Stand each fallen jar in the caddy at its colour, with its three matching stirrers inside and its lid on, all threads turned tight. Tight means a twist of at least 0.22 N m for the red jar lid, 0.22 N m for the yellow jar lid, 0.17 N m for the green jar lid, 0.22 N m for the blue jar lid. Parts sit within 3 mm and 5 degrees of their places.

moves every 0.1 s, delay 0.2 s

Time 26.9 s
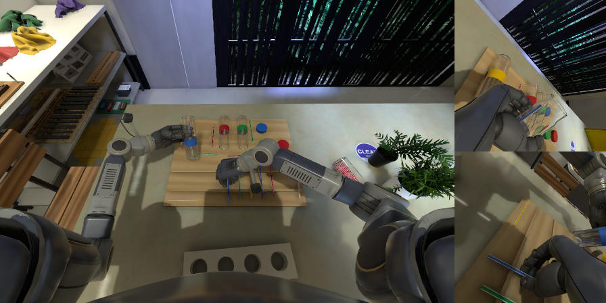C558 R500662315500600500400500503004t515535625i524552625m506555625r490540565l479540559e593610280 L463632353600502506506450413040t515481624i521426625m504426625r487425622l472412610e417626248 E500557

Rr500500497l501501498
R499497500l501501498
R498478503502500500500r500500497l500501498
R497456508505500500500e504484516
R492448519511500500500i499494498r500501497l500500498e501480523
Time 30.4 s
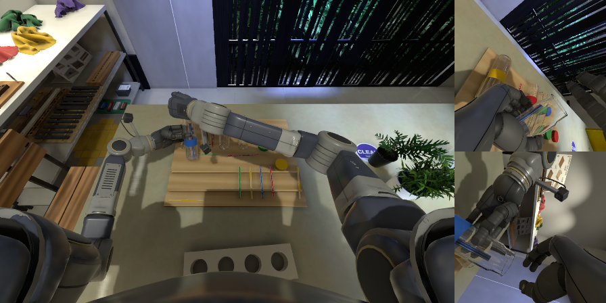C558 R466608366498553585400496501021t515529625i524565626m507565625r490540561l478540555e568594307 L463632353600502506506450414040t515481624i521426625m504426625r488425621l472412610e417626248 E500557

R557513474483500500500r500500502l501499504 L522499499500500500500
R552522466478500499500r500500502 L528499499
R547526462475499499500r500500502 L531499499
R546528460475499499500r500500502 L532499499
R546528460475500499500 L531499499e504501504
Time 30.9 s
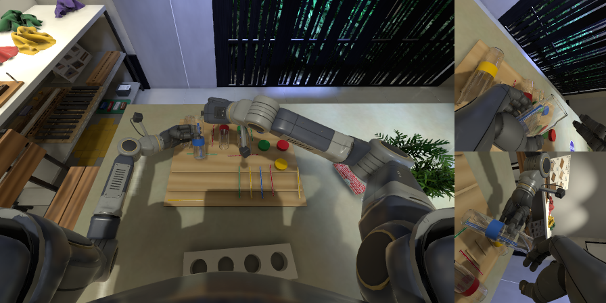C558 R495616352498577564400496501022t515529625i524565626m507565625r490540564l479539559e594592296 L474632353600502506506450414040t515481624i521426625m504426625r488425621l472412610e420627248 E500557

R546528460474500499500 L529500499e502500505
R546529461474499499500 L527500499
R545529461474499500500e523501465 L523499499
R544531463475500500500 L520499499
R536538470480500499500 L517499499499500499500
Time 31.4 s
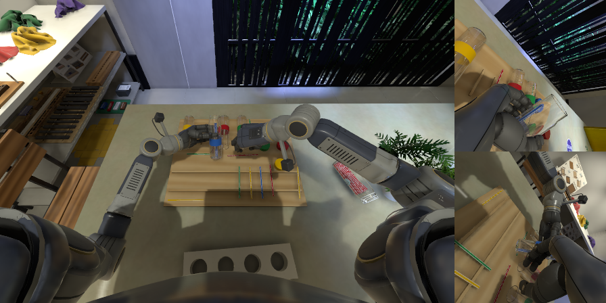C558 R520633330498597523400498501022t515529625i524565626m507565625r490540566l479539559e610592277 L490632353600502506506450413040t515481624i521426625m504426625r488425621l472412610e422628251 E500557

R525544477485500499500 L514499499
R513543487491500499500e497513488 L507500499
R504536495e495511495
R500521499e496507499
R500506499
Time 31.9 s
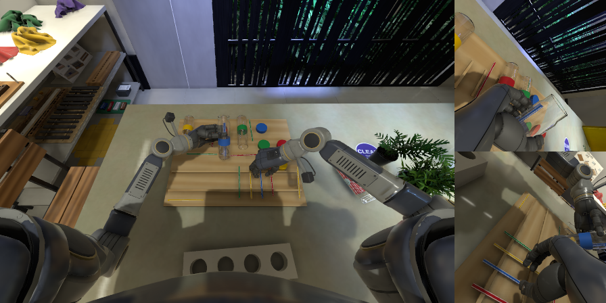C558 R532654319499600500400499502022t515529625i524565626m507565625r490540566l479539559e611599266 L496631353600502506506449414040t515481624i521426625m504426625r488425621l472412610e423628252 E500557

hold
hold
hold
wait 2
R499500500 L499499500
hold
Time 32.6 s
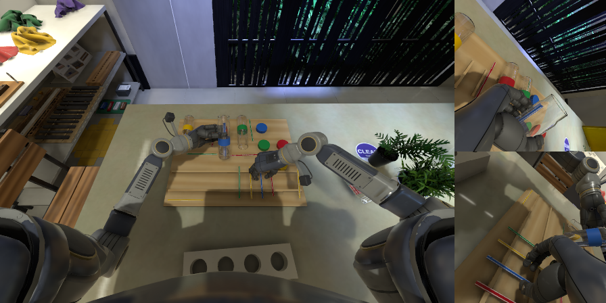C558 R533656319500600500400500502022t515529625i524565626m507565625r490540566l479539559e611599266 L496631353600502506506449414040t515481624i521426625m504426625r488425621l472412610e423628252 E500557

R499499499
hold
hold
R501508499500499500500t500506500i500494500m500495500
R501516499
R500515499t500506500i500494500m500495500
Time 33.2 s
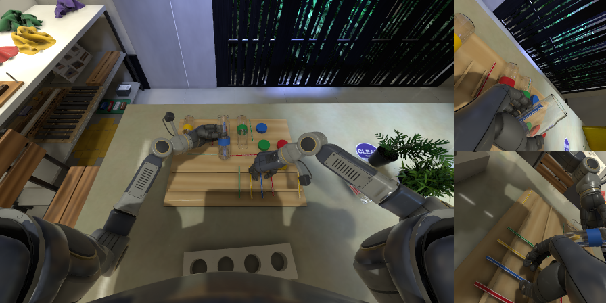C558 R532656320500600500400500502021t515529625i524565626m507565625r490540566l479539559e611600266 L495631354600502506506449414040t515481624i521426625m504426625r488425621l472412610e423628253 E500557

R500509499t500505500i500494500m500495500
R500504499t500505500i500494500m500495500
Rt500505500i500494500m500495500
Rt500506500i500494500m500495500
Rt500503499i500498499m500499500
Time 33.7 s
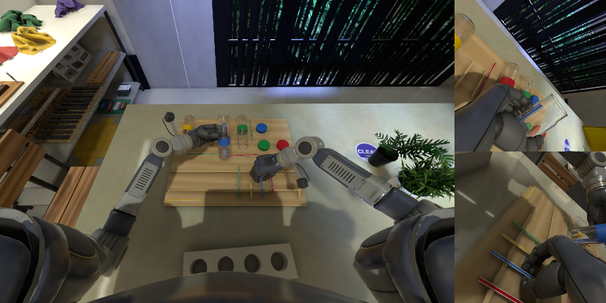C557 R533662320500600500400500501005t515536625i524555626m507557625r490540566l479539559e610602266 L495631354600502506506450414040t515481624i521426625m504426625r488425621l472412610e423628253 E500557

Rt501507497i499496498m499498498
Rt501512495i498495497m499496497r500501498l500500498
Rt501515495i498494498m499495497r500500497
Rl501500497
Rr500500497l501501497
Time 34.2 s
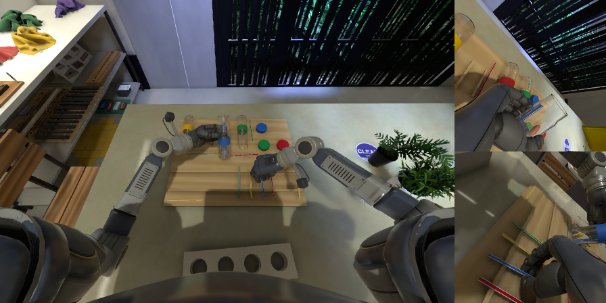C558 R533662320500600500400500501003t515536625i524553625m506555625r490540565l479539558e610602266 L495631354600502506506449414040t515481624i521426625m504426625r488425621l472412610e423628253 E500557

Rr500500497 L499500499
R498498499l500500498
R497478502502500500500r500500497l500500498
R496456507505500500500e508483509
R491449517511500500500i498493497r500501497l500501498e506481515
